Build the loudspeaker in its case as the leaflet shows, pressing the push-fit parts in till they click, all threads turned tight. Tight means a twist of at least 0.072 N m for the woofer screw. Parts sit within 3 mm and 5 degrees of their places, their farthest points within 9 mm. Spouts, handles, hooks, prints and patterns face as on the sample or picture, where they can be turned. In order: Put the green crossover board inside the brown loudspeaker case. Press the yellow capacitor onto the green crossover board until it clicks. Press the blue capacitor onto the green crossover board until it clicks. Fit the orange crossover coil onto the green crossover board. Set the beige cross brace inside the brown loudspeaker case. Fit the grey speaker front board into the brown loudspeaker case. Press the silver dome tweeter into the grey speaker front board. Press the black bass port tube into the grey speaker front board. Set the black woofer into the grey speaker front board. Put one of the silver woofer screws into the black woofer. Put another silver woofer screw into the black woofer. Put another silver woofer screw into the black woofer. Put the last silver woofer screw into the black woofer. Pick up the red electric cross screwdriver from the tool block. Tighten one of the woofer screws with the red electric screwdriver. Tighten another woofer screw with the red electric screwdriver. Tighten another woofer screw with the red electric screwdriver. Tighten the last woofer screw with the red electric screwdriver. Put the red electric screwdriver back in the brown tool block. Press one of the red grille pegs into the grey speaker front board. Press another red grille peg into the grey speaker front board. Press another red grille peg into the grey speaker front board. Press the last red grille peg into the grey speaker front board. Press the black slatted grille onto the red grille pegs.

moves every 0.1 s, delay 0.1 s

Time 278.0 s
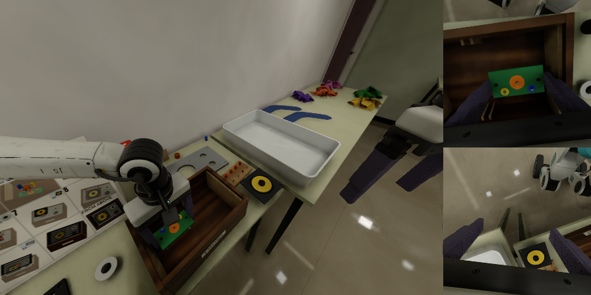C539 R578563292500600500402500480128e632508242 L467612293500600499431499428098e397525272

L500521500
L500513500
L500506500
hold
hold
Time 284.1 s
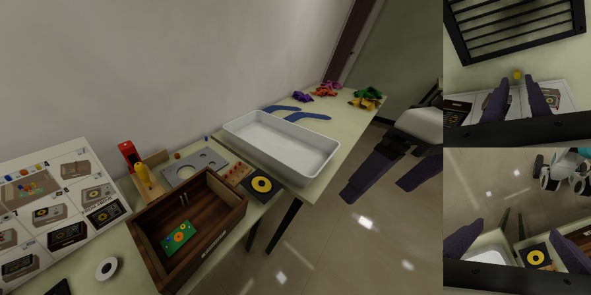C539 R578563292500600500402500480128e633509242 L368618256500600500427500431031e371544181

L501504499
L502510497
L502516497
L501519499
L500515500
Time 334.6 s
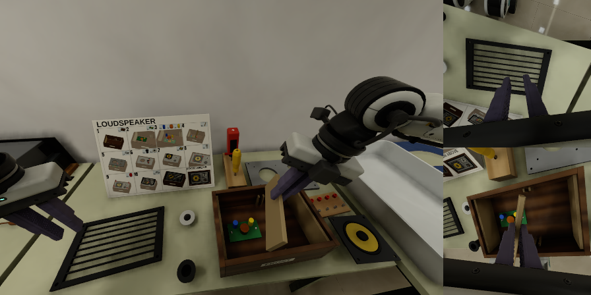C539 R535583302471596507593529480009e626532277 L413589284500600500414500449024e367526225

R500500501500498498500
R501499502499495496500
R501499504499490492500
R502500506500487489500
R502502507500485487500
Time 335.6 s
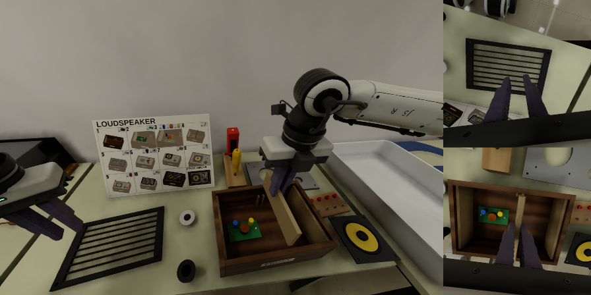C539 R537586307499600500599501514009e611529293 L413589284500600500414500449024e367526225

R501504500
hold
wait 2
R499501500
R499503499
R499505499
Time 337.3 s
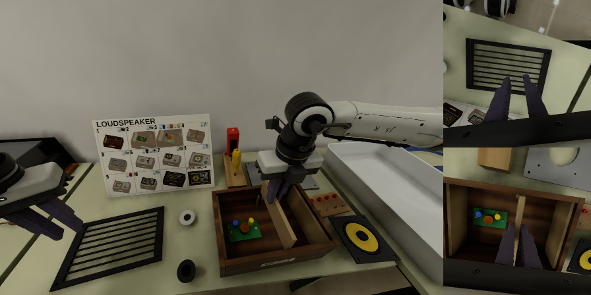C539 R537595307500600501599500515009e610532294 L413589284500600500414500449024e367526224

R501514499
R501513500
R500514500
R500513499e500502500
R500508499
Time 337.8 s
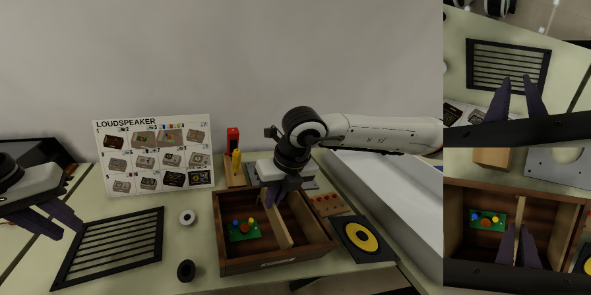C539 R537602307500600501599500515009e611536293 L413589284500600500414500449024e367526225

hold
hold
hold
R500507499
R500514499
R500520499
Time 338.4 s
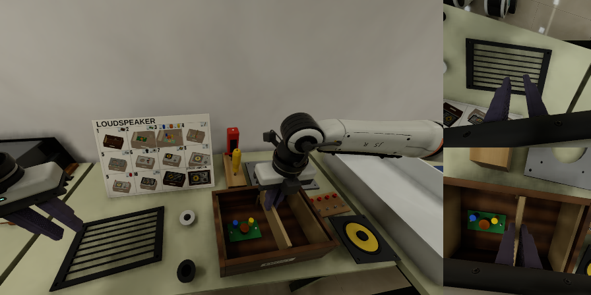C539 R537605307500600501599500515009e611536293 L413589284500600500414500449024e367526225

R500522499
R500518499
R500511499
R500505499
hold
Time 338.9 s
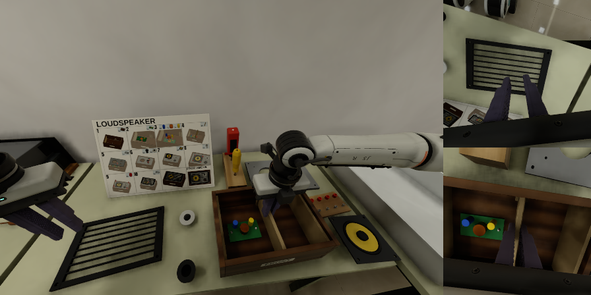C539 R537614307500600501599500515009e611540294 L413589284500600500414500449024e367526224

hold
R500501499
R500500499499500500510
R500500499499500500509
hold
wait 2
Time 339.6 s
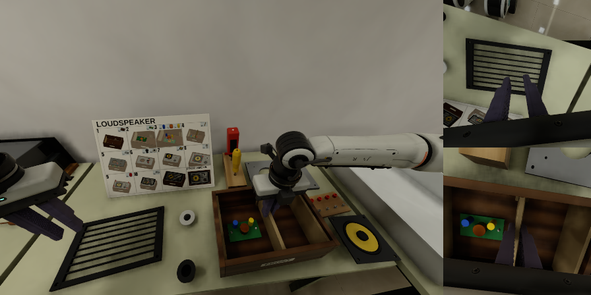C539 R537614307500600502599500515009e611540294 L413589284500600500414500449024e367526225

hold
R500499501
R500495501
R500489501
R500481501
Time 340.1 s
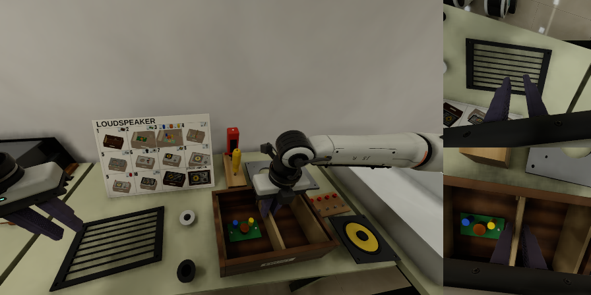C539 R537613307500600501599500515018e611540294 L413589284500600500414500449024e367526225

R501474502
R503471508
R505472516500500500534
R508477525499501500500
R510484533e500492500
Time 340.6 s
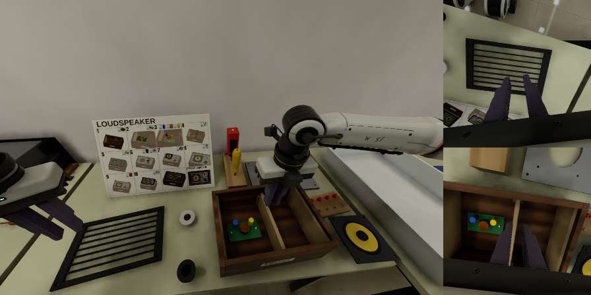C539 R538600310500600501599500515018e611535293 L413589284500600500414500449024e367526225

R512495540500501500500e497495502
R514504545500502500500
R514511545500502500500
R514517544501502500500
R513523542501502500500
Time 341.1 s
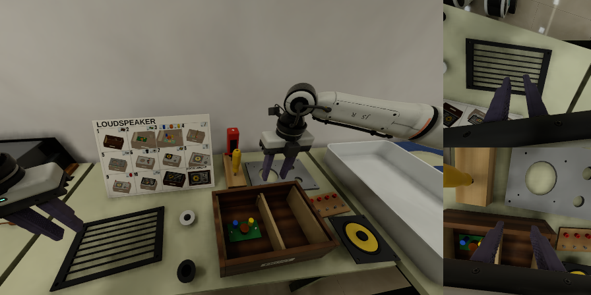C539 R545598332500600499599500512052e610534294 L413590284500600500414500449024e367526225

R512527540
R511530536501501500500
R510531531
R507528524501501500500
R505523518
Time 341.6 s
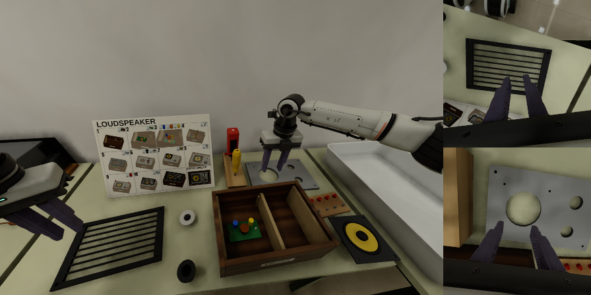C539 R551613352499600499599501510052e603540299 L413590284500600500414500449024e367526225

R503516510
R501510504
R500505502
R500502501
hold
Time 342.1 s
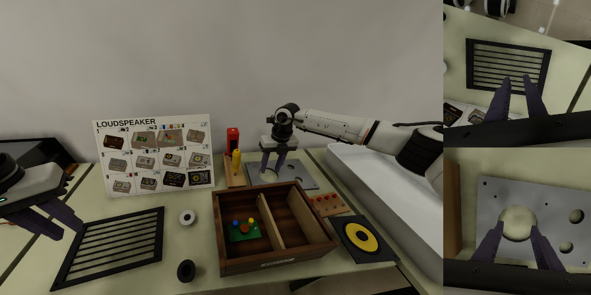C539 R552620357499600499600501509052e601543301 L413590284500600500414500449024e367526225

hold
R501505499
R501510499500500499500
R500516500
R499518500
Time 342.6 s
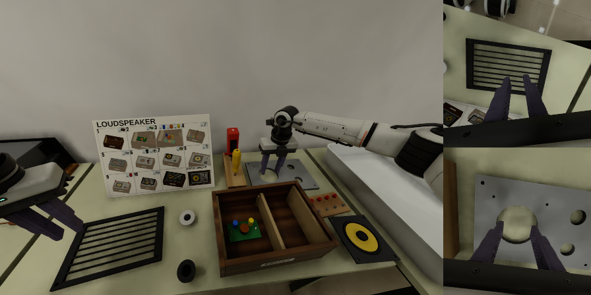C539 R553623357500600500600500509052e600544300 L413590284500600500414500449024e367526225

R500515500
R500509500501500500517
R500504500
hold
hold
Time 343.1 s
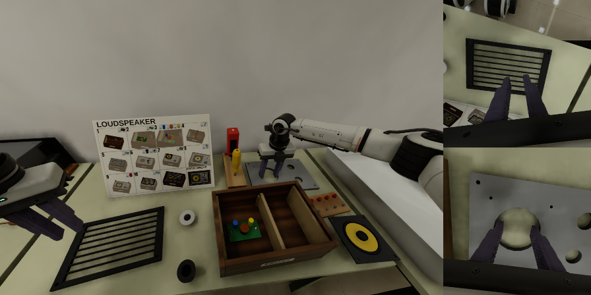C539 R553629357500600500600500509060e600547301 L413590284500600500414500449024e367526225

hold
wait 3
R500494500
R500487500
R499475501e502485501
R500465500e502483501
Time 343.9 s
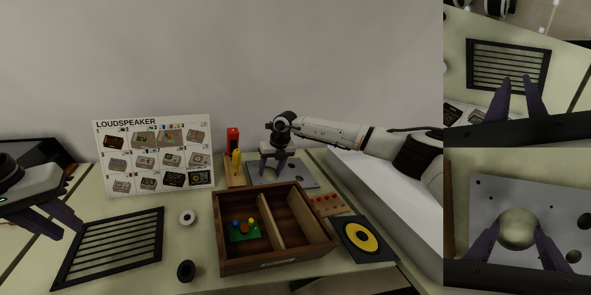C539 R553626357500600500600500509066e600546300 L413589284500600500414500449024e367526224

R500455499e504481499
R500450498
R500453491
R500460483499499500500
R501472471
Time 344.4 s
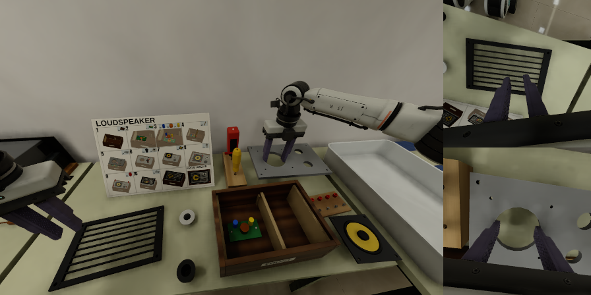C539 R553601355500600501600500509066e603535299 L413589284500600500414500449024e367526224

R501482462500499499500
R502490453500499499500
R501495447
R497498447500499500500
R491499450500498500500
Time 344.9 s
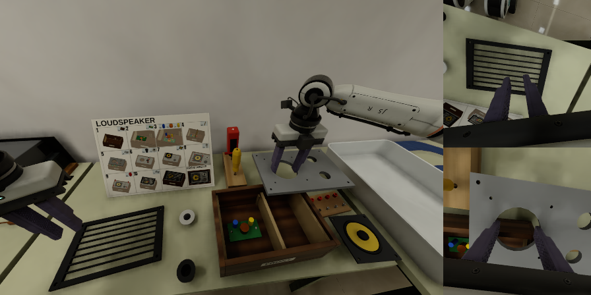C539 R553594331500600501599500511066e614532290 L413589284500600500414500449024e367526225

R481499455
R471499460499499499500e490493510
R461498465499498499500
R456498469
R456501473
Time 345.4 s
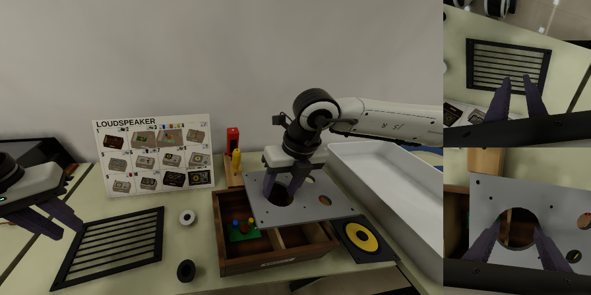C539 R539594309500600501599499514066e614531291 L413589284500600500414500449024e367526225

R459504476499499500500
R467506480
R476507485500499500500
R487507492
R494506496
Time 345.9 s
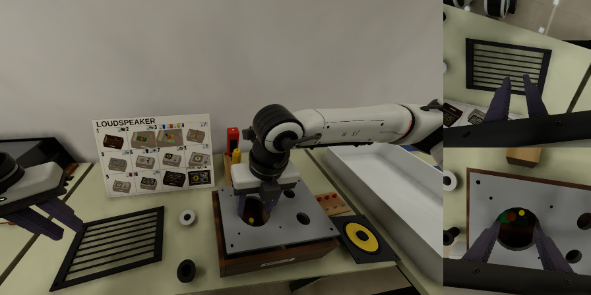C539 R521597298500600501599499515066e597531303 L413589284500600500414500449024e367526225

R498503499
hold
hold
R501500501503499499500
R502501503505499498500
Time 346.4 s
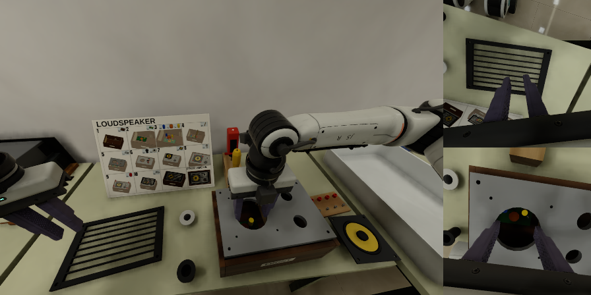C539 R520599298500600501599500515066e595532304 L413589284500600500414500449024e367526225

R502502502504500498500
R501504500
R499504498
R498502497
R499501497500500500500
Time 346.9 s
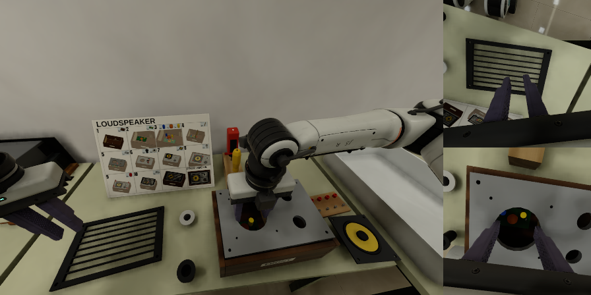C539 R520601298501600506599498515066e594533304 L413589284500600500414500449024e367526224

R500502499499500501500
R500503500497500501500
R500504500496500500500
R500503500497500499500
R501502501
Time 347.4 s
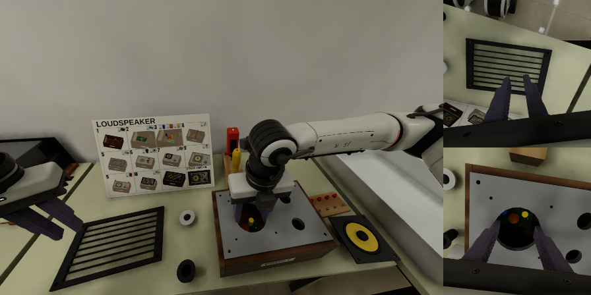C539 R520603298500600501599500515066e595534304 L413589284500600500414500449024e367526224

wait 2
R500499500
hold
R500500500
R500502500
R500506500
R500509500
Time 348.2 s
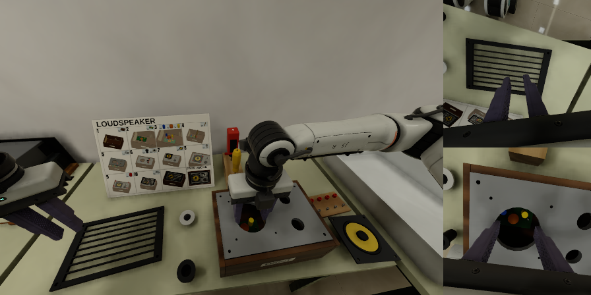C539 R520604298500600501599500515066e595535304 L413589284500600500414500449024e367526224

R501513500
R501517500499500500500
R501519500
R501520500
hold
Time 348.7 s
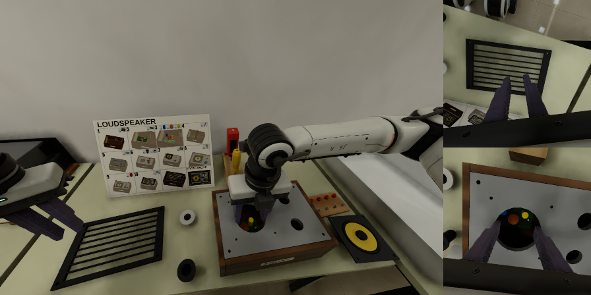C539 R520605299500600501599500515065e595536304 L413590284500600500414500449024e367526225

hold
R501518500
R501516500
R501508500e498499501
R501499500
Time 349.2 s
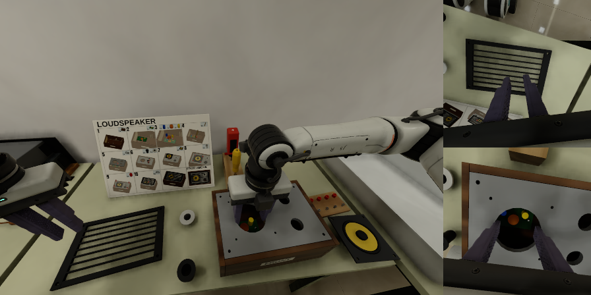C539 R520605299500600501599500515066e596536304 L413589284500600500414500449024e367526225

R500498500
R500497500
hold
hold
R500498500
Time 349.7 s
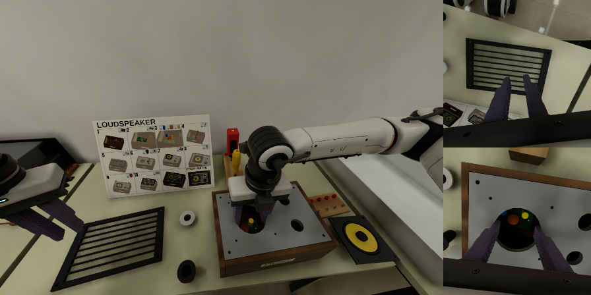C539 R520606298500600501599500515066e595536303 L413590284500600500414500449024e367526224

R500499500500500499490
hold
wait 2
R501500500
hold
R500500500
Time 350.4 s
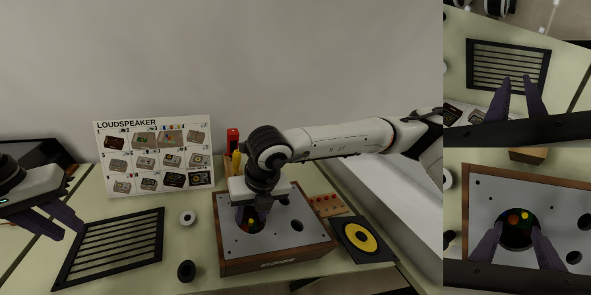C539 R521606298500600501599499515056e595536304 L413590284500600500414500449024e367526225

R500495500
R499490500
R497484500
R494479501
R486478503
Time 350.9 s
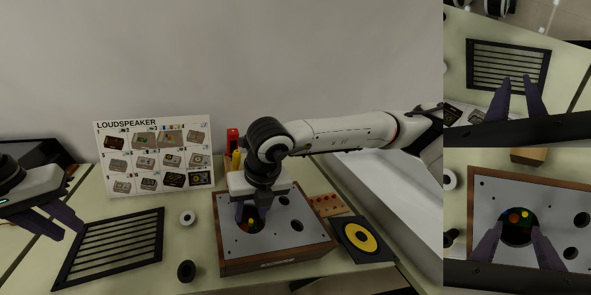C539 R520600298501600501599499515056e594534304 L413590284500600500414500449024e367526225

R477482505500500500512
R467491507
R459499509499501500500
R454506510
R451510511
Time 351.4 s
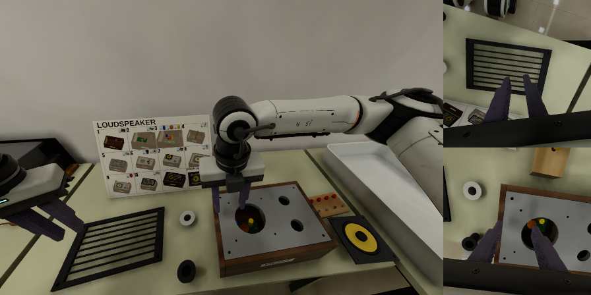C539 R503595302501600500599499515060e580530309 L413590284500600500414500449024e367526225

R450511511
R451512510501501501500
R456515510
R463519509
R473524507
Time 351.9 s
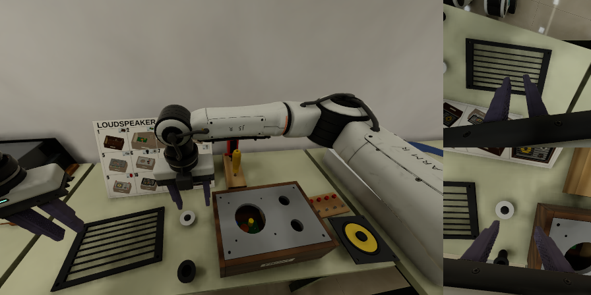C539 R478602307501600500599499514068e554533312 L413590284500600500414500449024e367526225

R482528505
R490528503
R496526501
R499519500
R500512500
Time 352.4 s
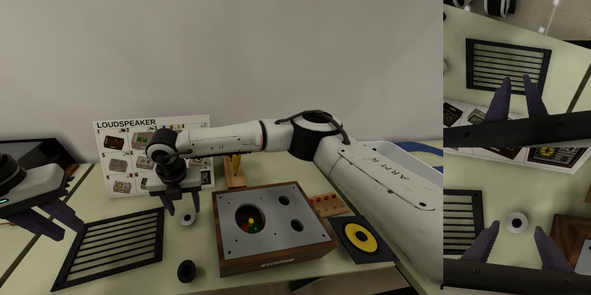C539 R471616309501600500599499514068e545540310 L413590284500600500414500449024e367526225

R500506500
hold
hold
hold
R500505499
R501510498499501500500
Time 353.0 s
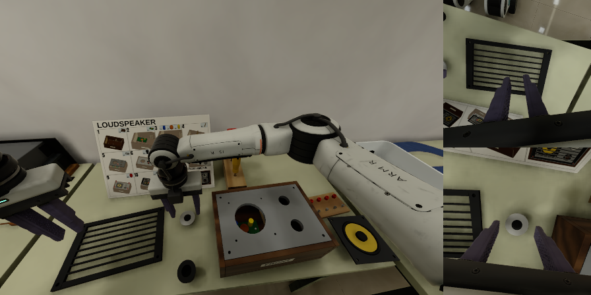C539 R471618309500600500599500514068e545542310 L413590284500600500414500449024e367526225

R501516498
R500518499
R499515499
R500509500
R500505500
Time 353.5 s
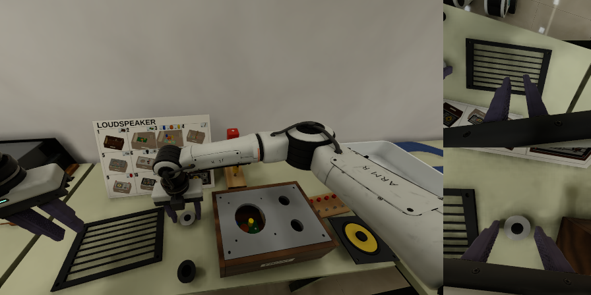C539 R471626308501600499599500513068e545546310 L413590284500600500414500449024e367526225

hold
R500500500
R500499500500500501460
R500499501500500501460
R500500501500500500460
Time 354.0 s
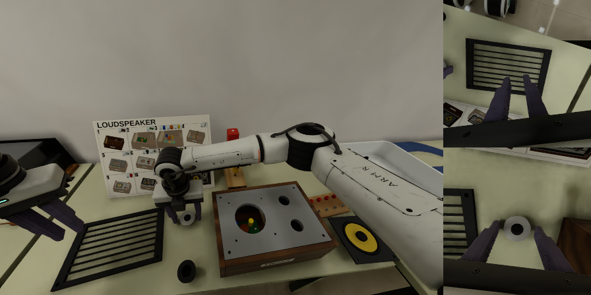C539 R471626308500600499599500513064e545547310 L413590284500600500414500449024e367526225

R500500500500500500460
R500500499500500500490
R500500500500500500490
R500500500500500500490
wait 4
R500495500
R500488500
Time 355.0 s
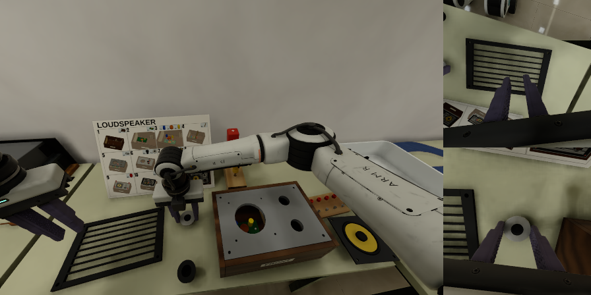C539 R471626308500600499599500513050e545547310 L413590284500600500414500449024e367526225

R500478500e500484502
R501469500e500481502
R504461500e505479502 Le500499499
R508457500
R517460501
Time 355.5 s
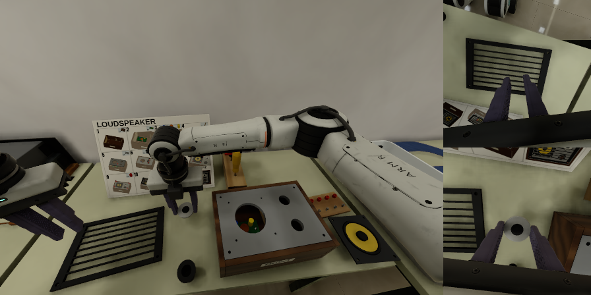C539 R472610308499600500599501513050e547538311 L413590284500600500414500449024e367525224

R526465501
R536471501
R543476502
R548480502500499499500
R549482502
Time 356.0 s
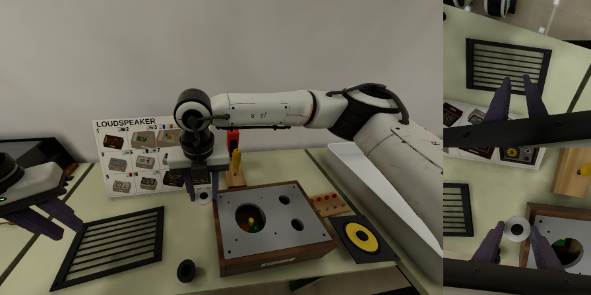C539 R490593309499600500599501513050e563529311 L413589284500600500414500449024e367525224

R550485502
R551488502
R552494502499499499500
R552498502
R552502502
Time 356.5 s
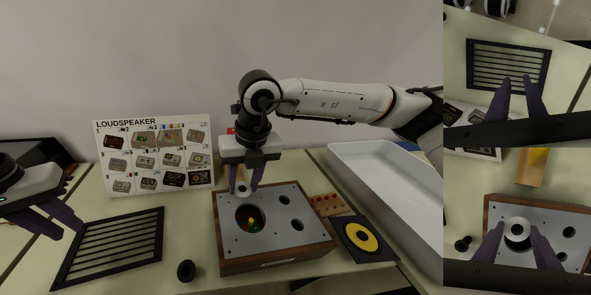C539 R518587310499600500599501514050e590527306 L413589284500600500414500449024e367525224

R552505502499500500500
R549509502
R543511502
R534512501500499499500
R525511501
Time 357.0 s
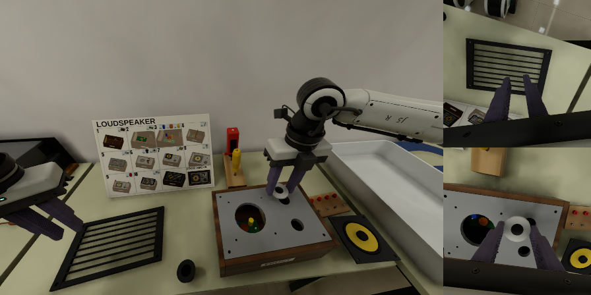C539 R543591311499600499599501515050e614532291 L413589284500600500414500449024e367525224

R514510501
R506508500e506499494
R502504500
hold
hold
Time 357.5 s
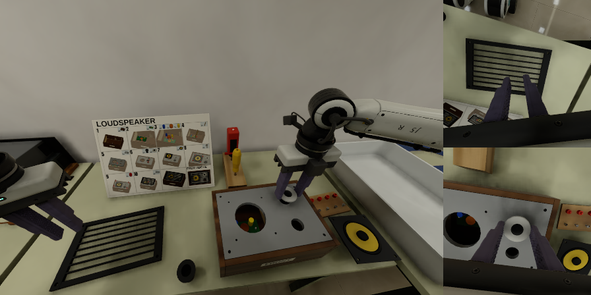C539 R549595311500600499599501516050e619533285 L413589284500600500414500449024e367525224

hold
R499502500
R499504500
R500506500
R500507500
R500509500
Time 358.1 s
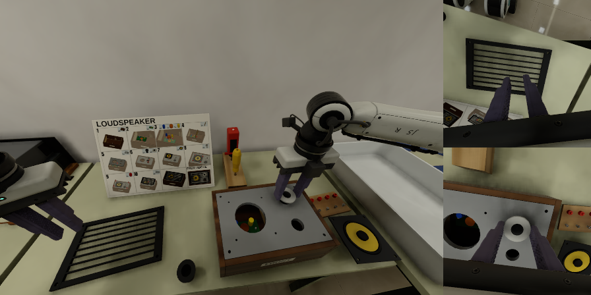C539 R549597311500600499599501515050e619534285 L413589284500600500414500449024e367525224

R500511500
R500510500
R500506500
hold
R500501500
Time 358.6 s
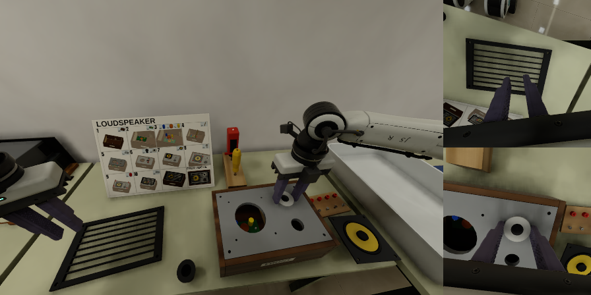C539 R549601311500600499599501515050e619535285 L413589284500600500414500449024e367525224

hold
hold
R500500500500500500510
hold
hold
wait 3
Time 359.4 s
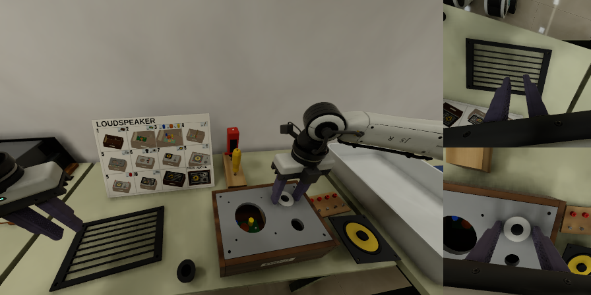C539 R549601311500600499599501515060e619535285 L413589284500600500414500449024e367525224

hold
R500498500
R500495500
R500494500501500500500
R500495500
hold
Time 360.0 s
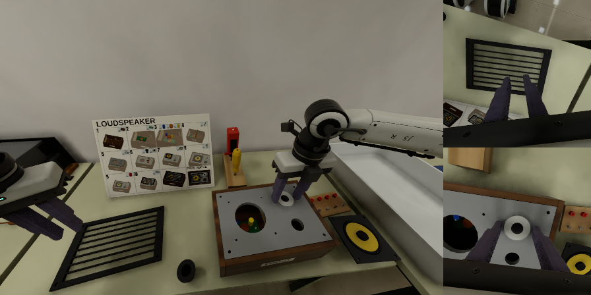C539 R549599311500600500599500515060e619535285 L413589284500600500414500449024e367525224

hold
R499500500500500500472
hold
R500500500
hold
hold
